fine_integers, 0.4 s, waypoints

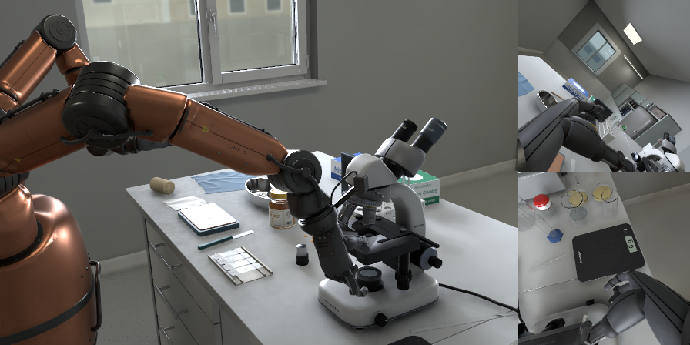R 570 -541 137, 79 12 -60, -45 -54 -71, 41, tips 13 2 101, 13 74 100, 5 37 63, -8 34 55. L 468 101 262, 33 -94 11, -94 -32 9, 81, tips 13 10 103, 18 -89 104, 3 -89 105, -11 -90 102. Camera 61 -1190 573, 42 86 -30, 89 -46 -5
56962,-54143,13684,-21582,10937,-9924,4100,1338,191,10055,1294,7448,9966,488,3654,6296,-835,3361,5545,46850,10084,26156,13789,-8873,14450,8060,1260,1026,10333,1775,-8897,10428,331,-8946,10526,-1057,-9014,10208

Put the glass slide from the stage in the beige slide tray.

57188,-55240,14801,-23660,7522,-9358,2136,1310,1772,9184,1398,5937,8927,488,3654,6095,-848,3335,5530,46860,10079,26151,13788,-8875,14452,8060,1260,1026,10333,1776,-8897,10428,332,-8946,10526,-1057,-9014,10208
